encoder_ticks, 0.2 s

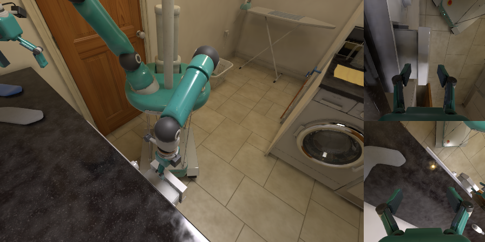R joints 16 7 69 -19 98 -20, 392 -436 474, 0 0 -100, 0 100 0, 96. L joints -22 64 60 -20 66 78, 590 -12 161, -1 0 -100, -71 70 0, 62. Torso joints 510. Camera 888 -11 741, -69 9 -72, 7 100 5
2233,2129,2829,1827,3163,1820,96,1794,2776,2731,1818,2794,2932,62,510

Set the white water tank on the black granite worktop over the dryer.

2233,2129,2828,1827,3163,1820,96,1796,2779,2735,1816,2785,2933,62,510
